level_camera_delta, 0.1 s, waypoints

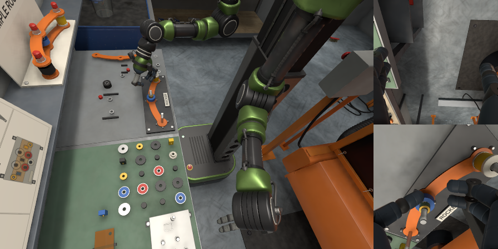R -119 621 604, 3 100 3, 58 -4 81, 29, tips 0 -24 130, 12 22 131, -12 22 131. L 255 606 30, -1 100 -9, 99 2 13, 126, tips 0 75 145, 12 -74 147, -12 -74 147. Base. Camera 702, 10 84 53, 99 -12 0

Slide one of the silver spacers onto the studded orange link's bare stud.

R482509533502503500499t500500500i500499500m500499500 L499500500 B500500500
